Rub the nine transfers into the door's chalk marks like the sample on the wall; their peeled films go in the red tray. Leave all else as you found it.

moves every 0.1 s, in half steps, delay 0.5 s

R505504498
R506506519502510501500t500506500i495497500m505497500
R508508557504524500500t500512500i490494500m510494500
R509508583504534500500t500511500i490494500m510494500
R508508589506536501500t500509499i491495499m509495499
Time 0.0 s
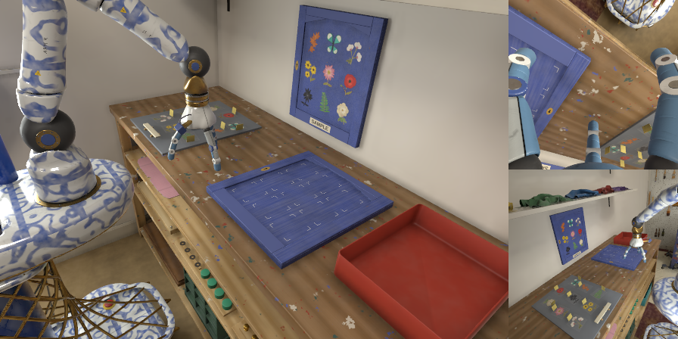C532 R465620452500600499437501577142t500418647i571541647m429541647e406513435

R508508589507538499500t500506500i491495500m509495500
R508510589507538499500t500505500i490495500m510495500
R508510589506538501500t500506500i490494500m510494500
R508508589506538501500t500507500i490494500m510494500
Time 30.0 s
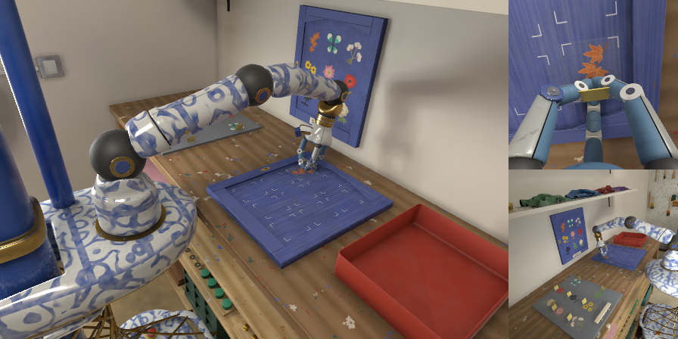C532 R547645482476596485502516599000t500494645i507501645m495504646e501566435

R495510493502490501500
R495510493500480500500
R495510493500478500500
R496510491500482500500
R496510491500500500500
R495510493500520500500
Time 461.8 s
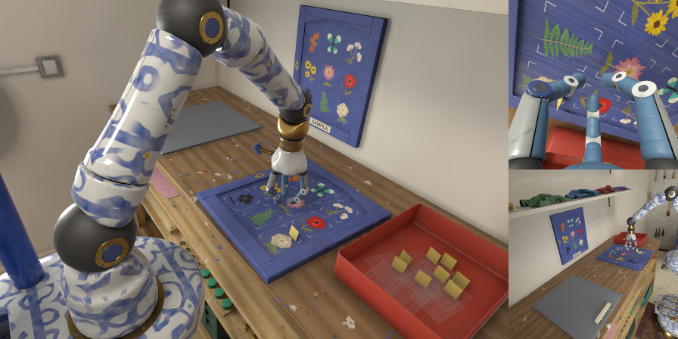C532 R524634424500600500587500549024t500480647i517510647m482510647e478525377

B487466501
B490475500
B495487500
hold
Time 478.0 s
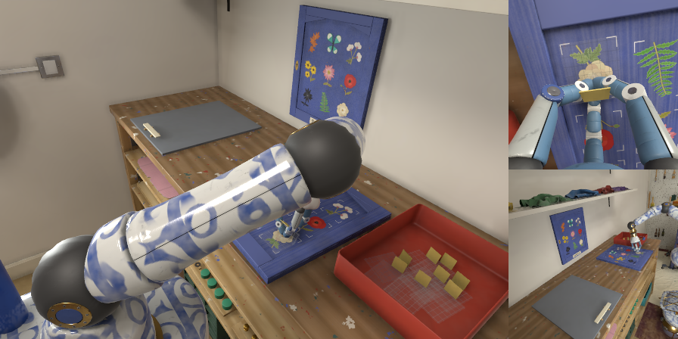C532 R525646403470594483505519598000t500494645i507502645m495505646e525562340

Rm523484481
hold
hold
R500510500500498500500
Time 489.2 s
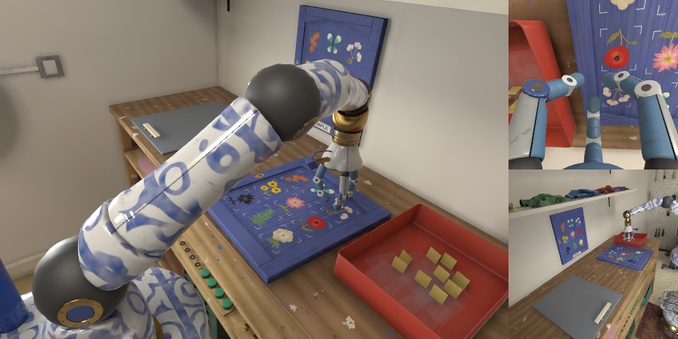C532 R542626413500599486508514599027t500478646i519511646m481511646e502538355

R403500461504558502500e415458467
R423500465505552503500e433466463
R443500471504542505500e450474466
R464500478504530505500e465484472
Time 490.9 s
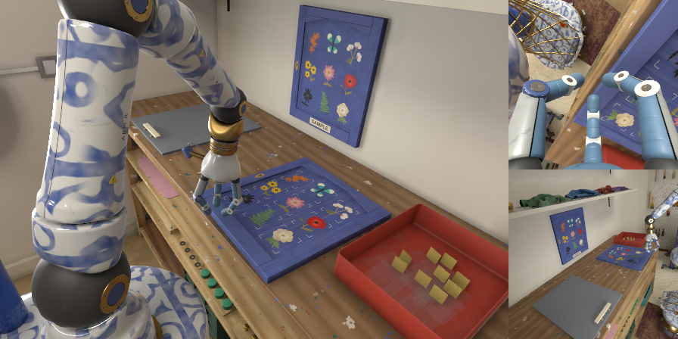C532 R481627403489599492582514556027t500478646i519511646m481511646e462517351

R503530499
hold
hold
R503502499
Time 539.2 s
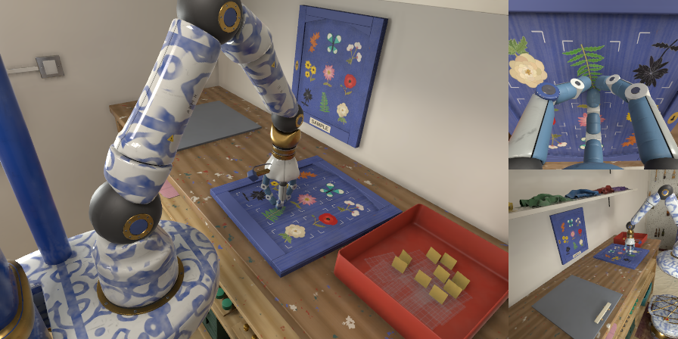C532 R520642428499600500495500600007t500488647i510506647m490506646e483522386

R500518500
R501518498i499500500
R502518496t500500501
R505518496t500502499i496498498m503498498
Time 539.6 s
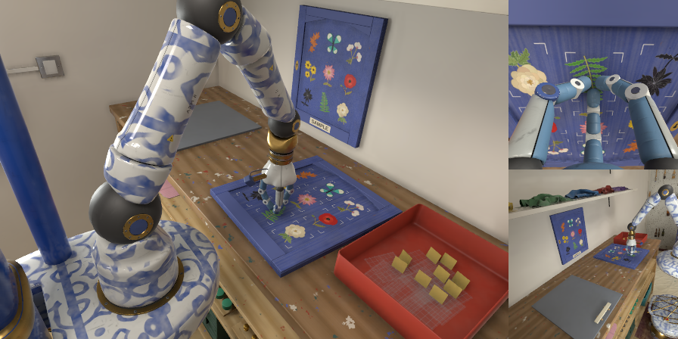C532 R518645426500600500495500600007t500488646i510506647m490506646e483523386

R506518497t500505498i492495496m508495496
R508514502t500508496i489493493m512492493
R506510506i490494494
R501510510i491495495m508495495
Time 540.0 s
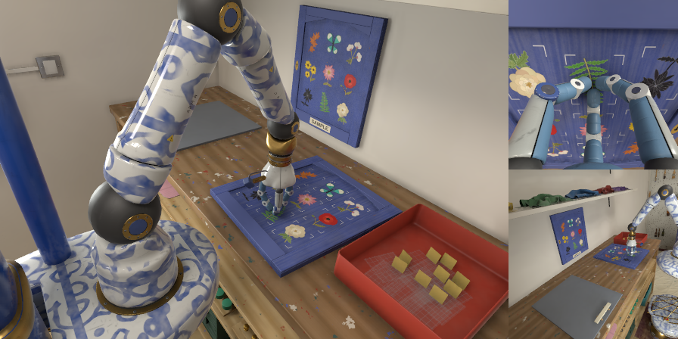C532 R518645426500600500495500600006t500489646i510506646m491506646e484523386

R494508511t500504498i492496496m507496496
R489508508i493497496m506496496
R487508499t500503499i494497497m506496497
R490506492500500500500
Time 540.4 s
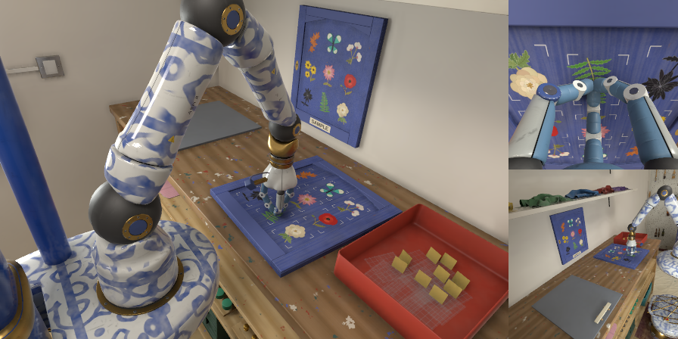C532 R519646425499600500495500600000t500493644i506503644m494504644e485523386

R497506489t500502499i495497497m505497497
R503506495t500502499i495497497m505497497
R508506502t500501500i496498498m504497498
R511504517i496498498m503498498
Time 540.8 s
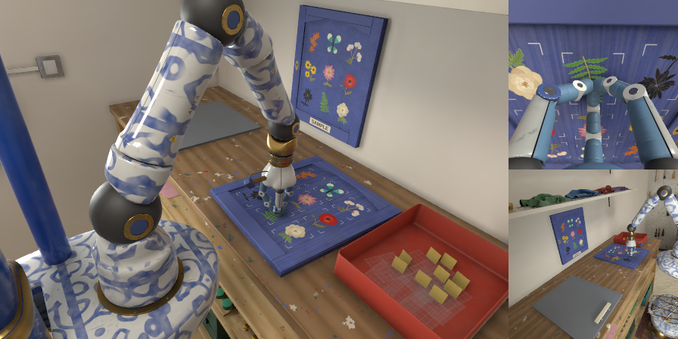C532 R518646427500600500495500600000t500493644i506503644m494504644e484523387

R510504528
R503504531t500496502i503502502m496502502
R495504522
R476506503t500496503
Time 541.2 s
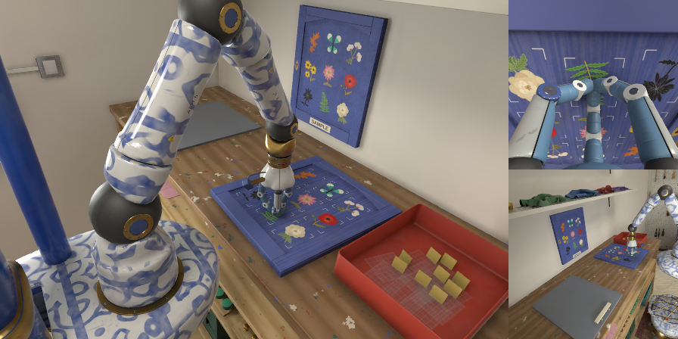C532 R518646426500600500495500600000t500492644i507503644m494504644e484523386

R460506481t500497502
R462506465t500496502i502501501
R476508464i502501501
R506508485t500495502i502501501
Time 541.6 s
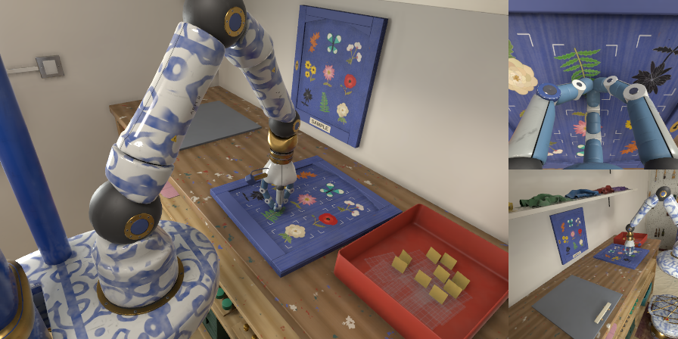C532 R519646431500600500495500600004t500490646i508504646m491505646e484524389

R534508509i502501501m499500501
R551508523i502501501
R549508522t500496502
R523508499
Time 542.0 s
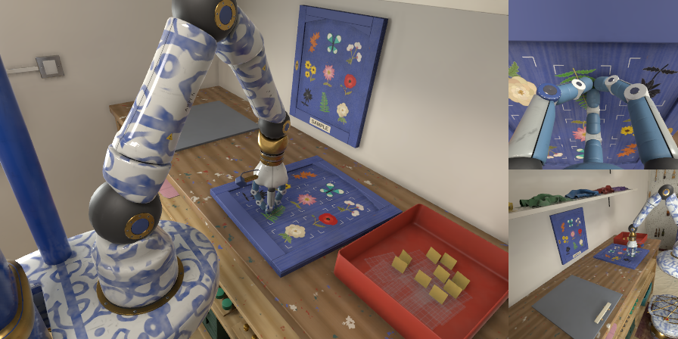C532 R513646426500600500495500600005t500490646i509505646m490506646e481521386

R495508477
R470508463
R460508464
R475508470i501500501
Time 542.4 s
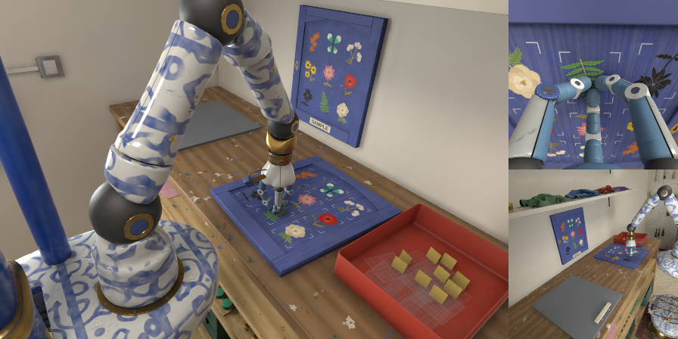C532 R521646428500600500495500600007t500488647i510505647m490505647e485524387

R503508479t500497502
R529508497
R544508515
R544500524
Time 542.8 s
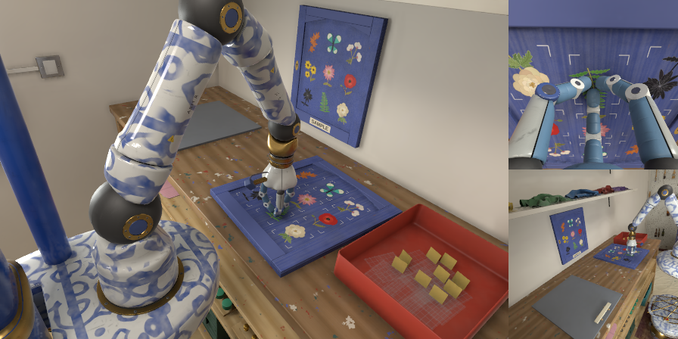C532 R517646423500600500495500600008t500488647i510506647m490506647e482522384

R538492526i499500500
R533482527t500499500i499500499
R535478533t500502499
R545488547t500503498
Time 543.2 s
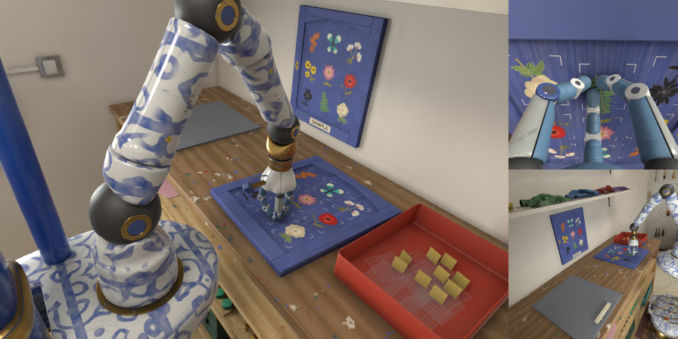C532 R522645423500600500495500600009t500487647i511506647m490506647e484523384

R557500559
R563504564
R559504562
R538504539
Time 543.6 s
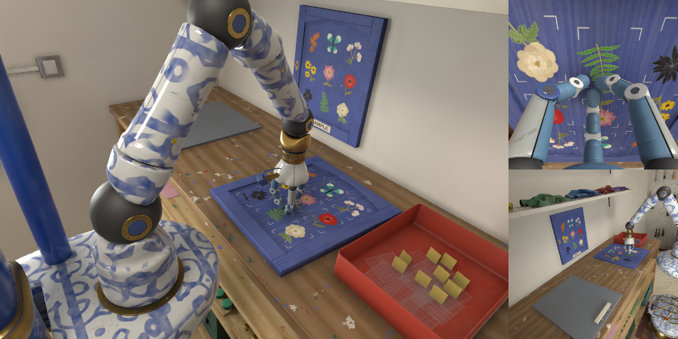C532 R528642428500600500495500600009t500486648i510506647m490506647e487525386

R515504515
hold
hold
R490512492
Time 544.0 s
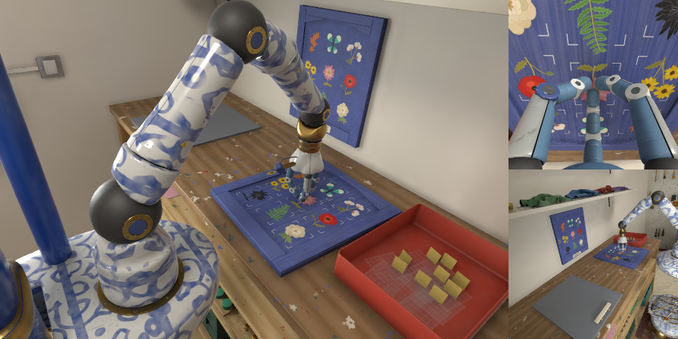C532 R541642442499600499495501600007t500489646i510506647m490506647e495533393

R485520485
R488522489
R496520495
R498516499e495500504
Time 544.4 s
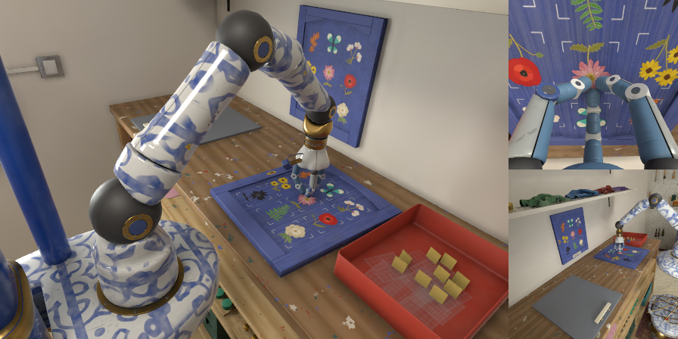C532 R542642442500600500495500600007t500489646i510506647m490506647e496534394

R499516497e495500504
R501518498
R502518496
R503518495t500499501i500499500
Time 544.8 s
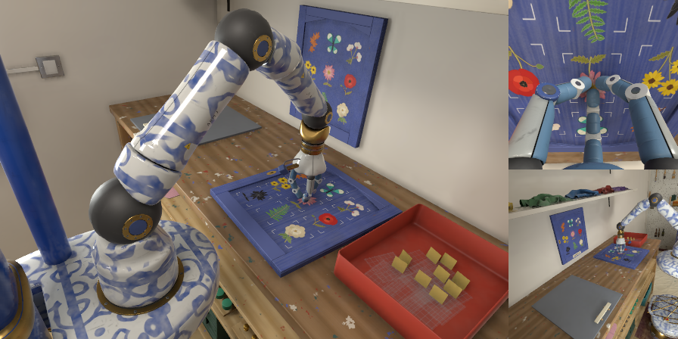C532 R540645440500600500495500600007t500489646i510506647m490505647e496534394

R506518494
R505514498m499500501
R505512503i500500501
R501512507t500497502m497499501
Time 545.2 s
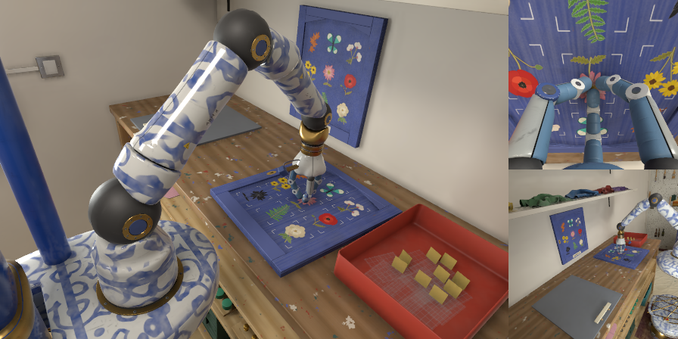C532 R540646440500600500495500600007t500489646i510506646m490506646e495534395

R495512509
R490512506t500496502i500502501m496500501
R487510499
R490510492t500495502i502502501m498502501
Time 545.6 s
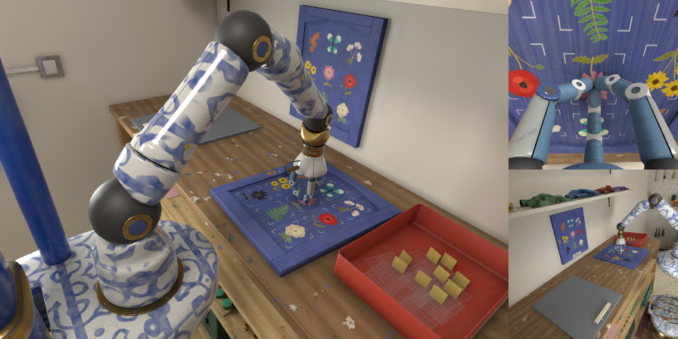C532 R541646440500600500495500600004t500490646i510505646m493506646e496535395

R497510489i502502502m499502502
R503510495i503501502
R506508501
R507510515
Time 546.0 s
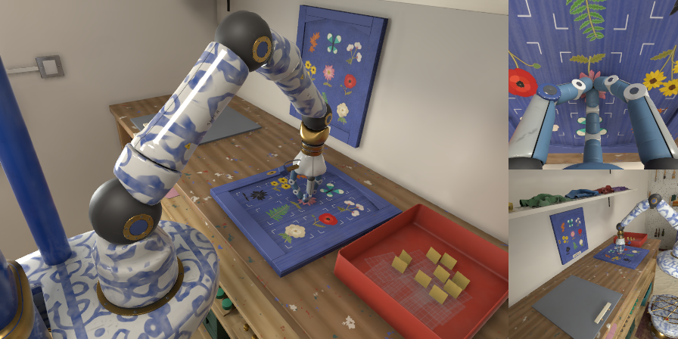C532 R540646441500600500495500600005t500490646i508505646m489504646e495534395

R508510527t500497502i502500501
R503510529
R491508520
R473510499t500498501i502501500m499501500
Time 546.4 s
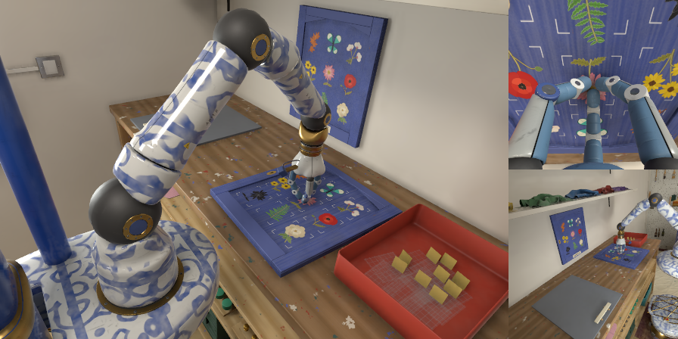C532 R540646440500600500495500600007t500488647i509506647m490506647e495534395

R460510478
R466510463t500498501m499501500
R485508465
R516508488i500501500
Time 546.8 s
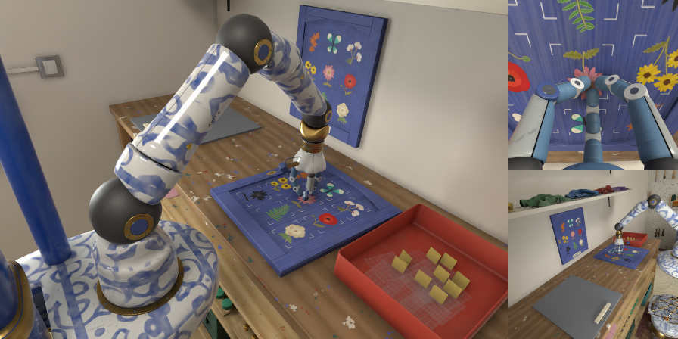C532 R540645445500600500495500600008t500488647i510506647m490505647e496536397

R536508513
R549508522
R546508516i499499500m501500500
R517508493t500498501m501500500
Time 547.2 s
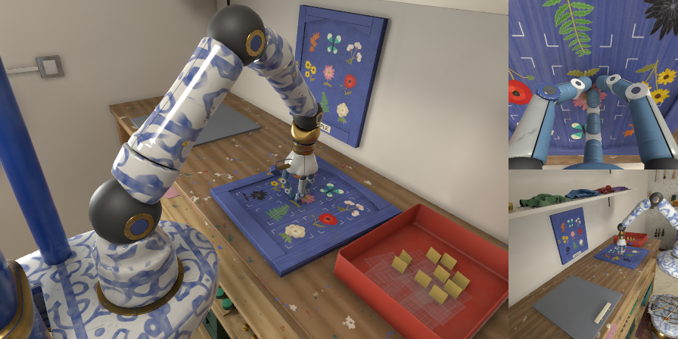C532 R535646439500600500495500600008t500489647i511506647m490507647e493532394

R485508473
R462508461
R459508462
R488508475m499499500
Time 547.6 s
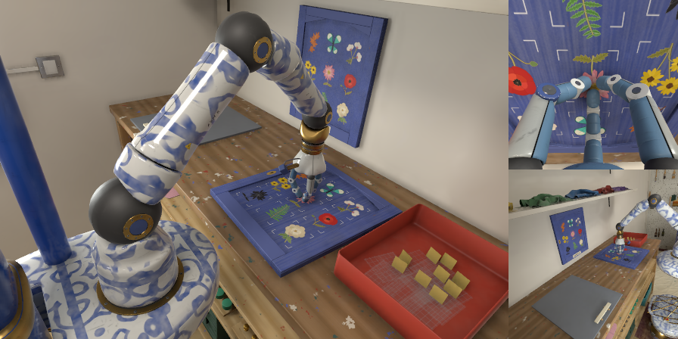C532 R543646443500600500495500600008t500489647i511506647m490506647e497536396

R521508491t500496501
R544508511
R548506524
R538492523
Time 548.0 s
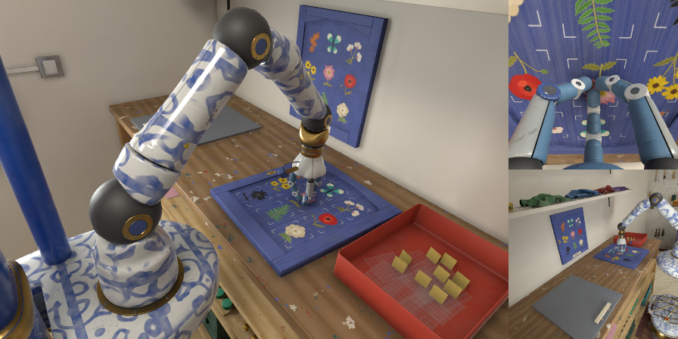C532 R538646437500600500495500600006t500489647i510506647m490506647e494532392

R529480514
R543478501t500501500m501500500
R566486493t500502499
R585498487t500503499
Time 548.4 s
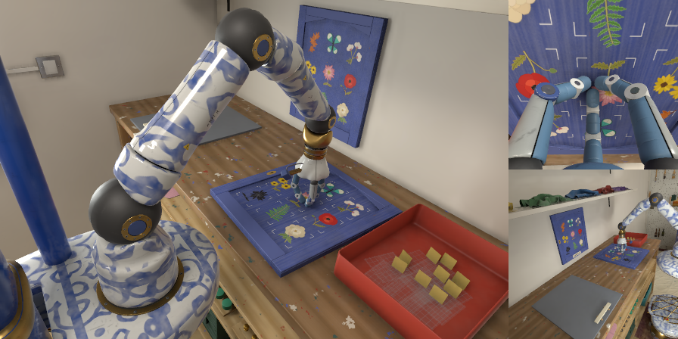C532 R545646438500600500495500600008t500487647i510505647m490505647e497535393

R590502485
R593504485
R588504485
R556504490
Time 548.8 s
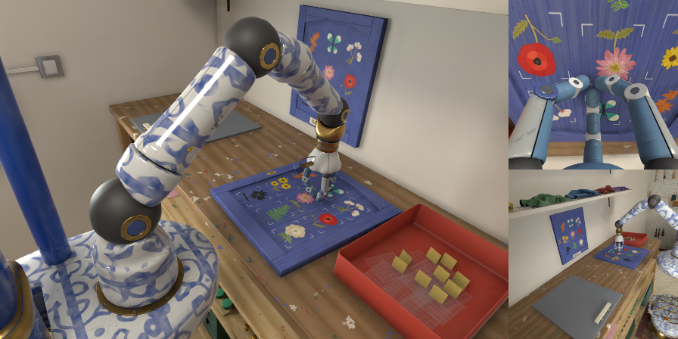C532 R553642439500600500495500600008t500487647i510505647m490505647e501538393

R521504495501500498500
hold
hold
R489512492
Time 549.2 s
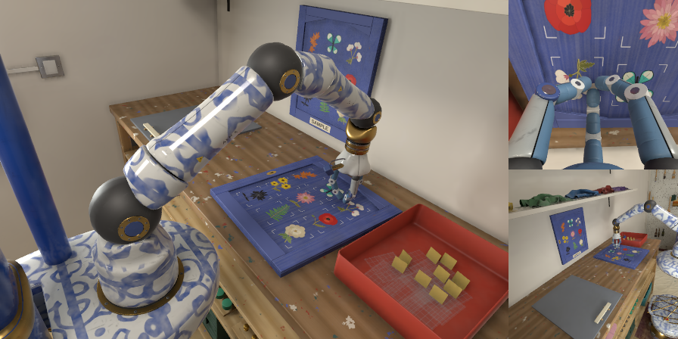C532 R572642436499600499495501600006t500489646i510505647m490505647e511549393

R479520484
R483522486
R494520494
R500518500
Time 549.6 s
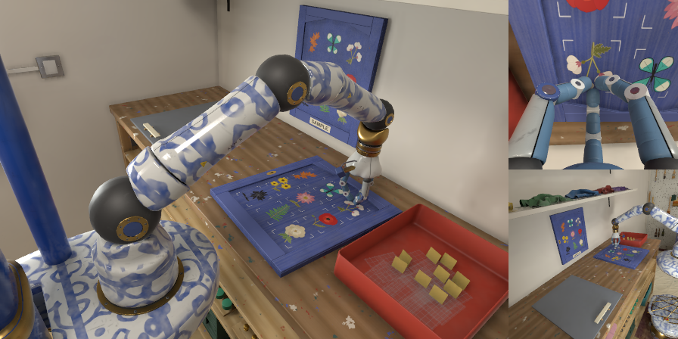C532 R575642435500600500495500600006t500489646i510505647m490505647e512551393

R500518500m499501500
R501518498
R502518496
R505518496t500499501
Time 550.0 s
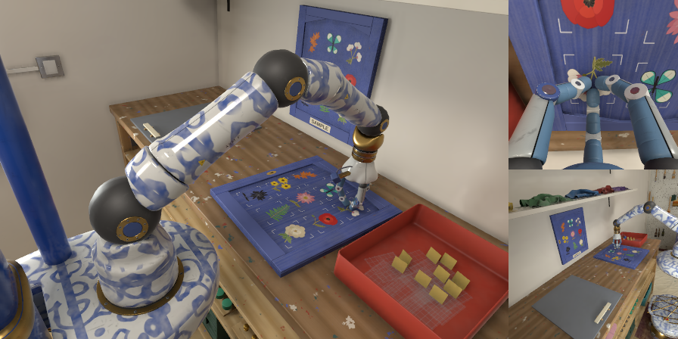C532 R572645433500600500495500600006t500489646i510505647m491505646e511549392

R507518495m499500501
R507514499
R506514506i501501501
R500512509t500497502
R494512511t500496502
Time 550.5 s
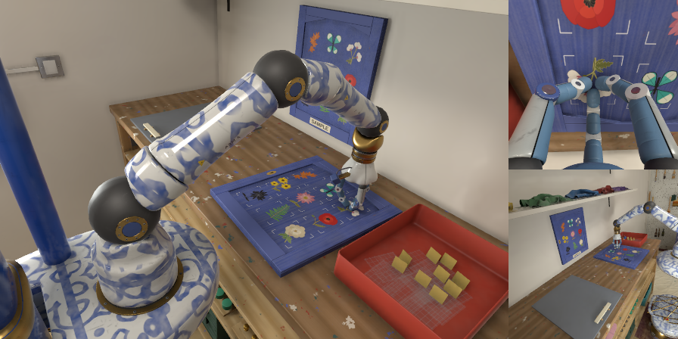C532 R572646433500600500495500600006t500490646i510506646m491506646e512549392

R489512508i501503502m497502502
R487512499t500496502i502502501
R490512492i502502502
R497512489t500496502
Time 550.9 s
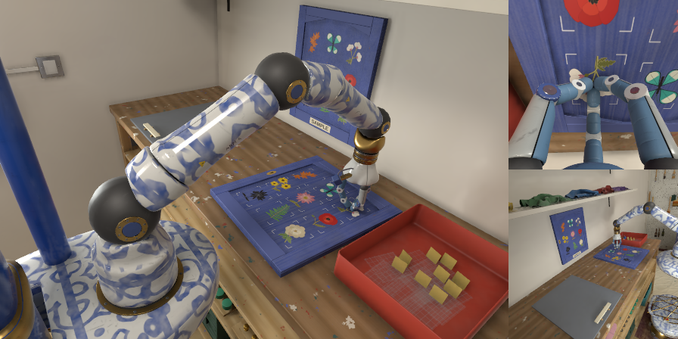C532 R573646433500600500495500600004t500490646i509504646m491505646e512550392

R501512494t500496502i503501501
R506510501
R509510516m499501501
R509510530
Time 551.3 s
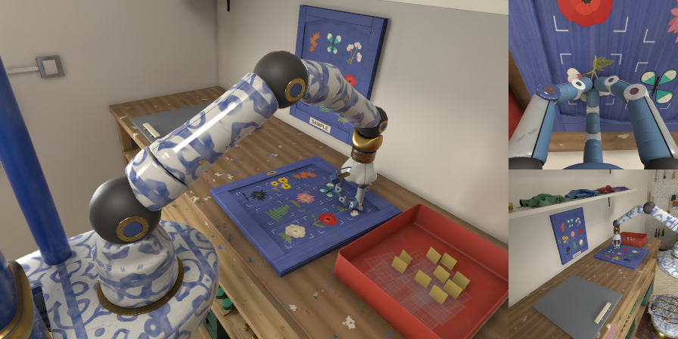C532 R571646433501600500495500600007t500489646i509506646m489506647e511548392

R502510530
R490510522i499499500
R471510498t500499501m500500499
R460510478i498499500
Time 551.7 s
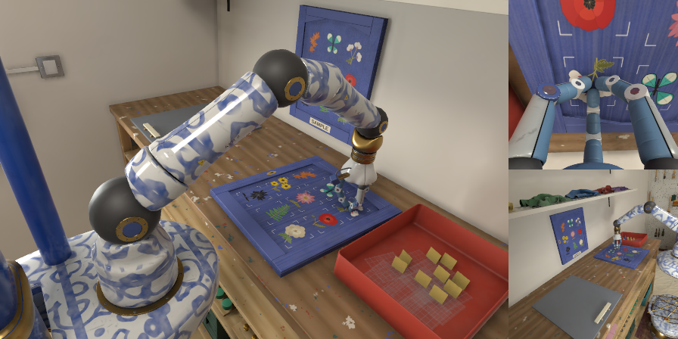C532 R572646433500600500495500600008t500488647i511506647m490506647e512550392

R468510467t500498501i499499500
R488508468
R516508491i501500500
R538508514i502500500m501499500
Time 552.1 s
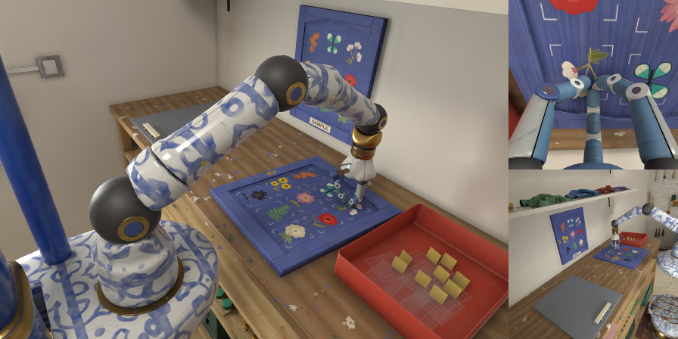C532 R572645438500600500495501600009t500488647i511506647m489506647e511550394

R549508522t500496501
R545510513
R514508492
R481508472
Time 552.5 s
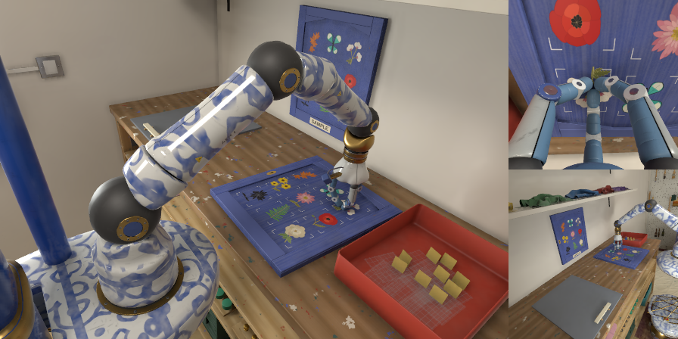C532 R567646432500600500495500600005t500490646i508505646m490506646e510546391

R460508460m499500501
R459508462t500496502
R489508478m499501501
R523508495
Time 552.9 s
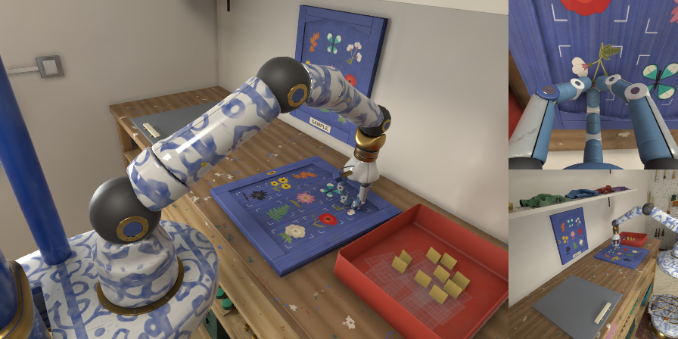C532 R575646435500600500495500600006t500489646i510506646m491505646e513552393

R547508514t500497502
R550506525
R535492524m498500501
R515478510t500499501
